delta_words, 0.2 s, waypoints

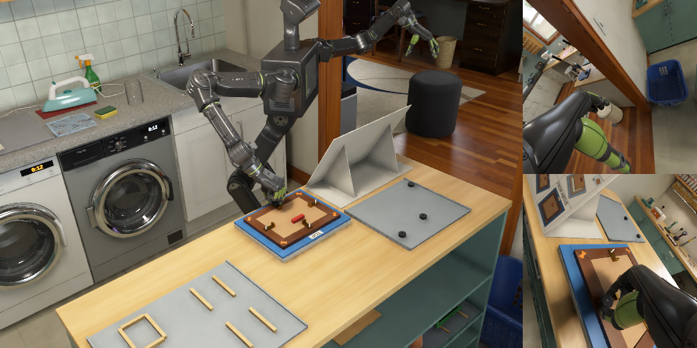R -12 1000 1516, -1 100 0, 98 1 -22, 7, tips 15 32 124, 15 65 125, 7 44 65, -10 41 57, -21 40 52. L 660 730 2214, 0 100 0, -94 0 34, 96, tips 15 12 123, 21 -106 124, 4 -106 125, -13 -107 122, -28 -104 102. Base. Camera 1061, -3 50 86, 100 6 0

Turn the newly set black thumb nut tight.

R up 1 near 1 cw 5 close 7t502514495i502485495m500501498r500500499l500500499 L near 1 B500500500
